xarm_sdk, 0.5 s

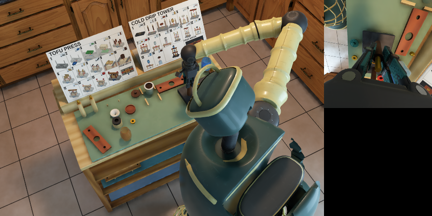R 558 -385 149, 0 -1 -100, 90 -43 1, 20. Base. Camera -193 465 1627, 42 -36 -83, -71 -70 -6
arm.set_servo_cartesian([558.4, -384.9, 149.4, 179.5, 0.5, 64.4])
arm.set_gripper_position(154)
base.move(0.0, 0.0, 0.0)

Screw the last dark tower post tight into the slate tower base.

arm.set_servo_cartesian([558.8, -385.1, 148.8, 179.5, 0.5, 64.4])
arm.set_gripper_position(280)
